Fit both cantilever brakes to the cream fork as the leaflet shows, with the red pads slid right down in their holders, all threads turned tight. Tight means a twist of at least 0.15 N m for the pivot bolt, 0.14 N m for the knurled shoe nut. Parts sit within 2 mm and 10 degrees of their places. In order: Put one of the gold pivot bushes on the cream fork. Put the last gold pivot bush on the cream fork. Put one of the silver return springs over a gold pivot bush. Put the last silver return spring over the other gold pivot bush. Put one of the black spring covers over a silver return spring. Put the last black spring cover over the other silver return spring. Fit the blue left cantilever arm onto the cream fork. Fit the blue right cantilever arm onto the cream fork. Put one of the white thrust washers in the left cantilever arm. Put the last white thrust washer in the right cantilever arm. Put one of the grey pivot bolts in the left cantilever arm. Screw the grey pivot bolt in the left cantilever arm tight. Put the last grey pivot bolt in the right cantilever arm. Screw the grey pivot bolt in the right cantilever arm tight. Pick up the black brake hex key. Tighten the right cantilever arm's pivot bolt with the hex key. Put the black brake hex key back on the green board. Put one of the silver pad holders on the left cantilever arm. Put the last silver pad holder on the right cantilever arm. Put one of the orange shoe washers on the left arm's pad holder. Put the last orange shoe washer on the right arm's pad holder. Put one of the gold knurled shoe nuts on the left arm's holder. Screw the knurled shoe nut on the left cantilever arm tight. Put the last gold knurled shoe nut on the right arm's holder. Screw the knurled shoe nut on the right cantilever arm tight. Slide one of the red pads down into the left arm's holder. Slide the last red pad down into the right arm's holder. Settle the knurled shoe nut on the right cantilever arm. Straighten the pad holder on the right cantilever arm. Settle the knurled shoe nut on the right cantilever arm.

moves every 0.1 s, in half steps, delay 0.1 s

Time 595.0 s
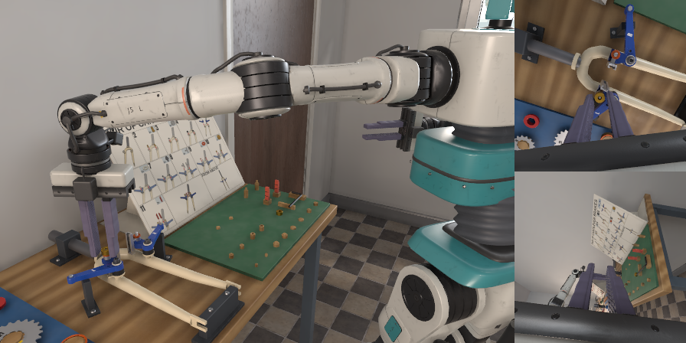C522 R582582527403500477500600500022e719578520 L428609404500600500600500500024e501528393

hold
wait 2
L500500500500500500476
hold
hold
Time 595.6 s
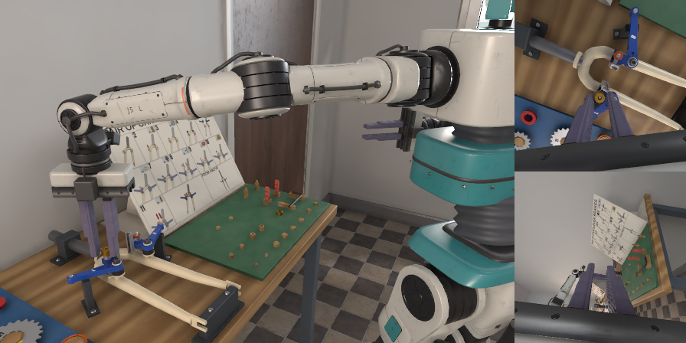C522 R582582527403500477500600500022e719578520 L428609404500600500600500503024e501528393

hold
hold
hold
L500500500500510500500
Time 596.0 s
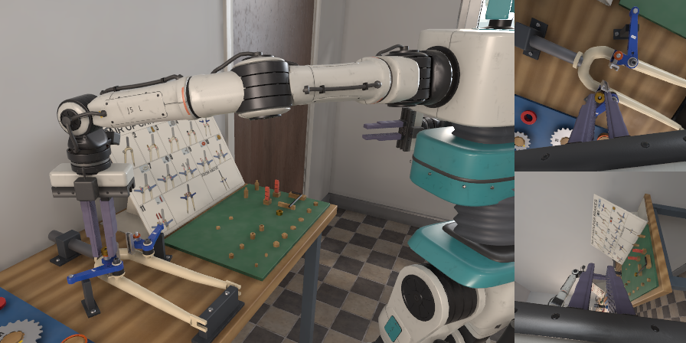C522 R582582527403500477500600500022e719578520 L428609404500600500600500503016e501528393

L498500499500524500500
L497500500500534500500
L497500500500538500500
L497500500499540502500
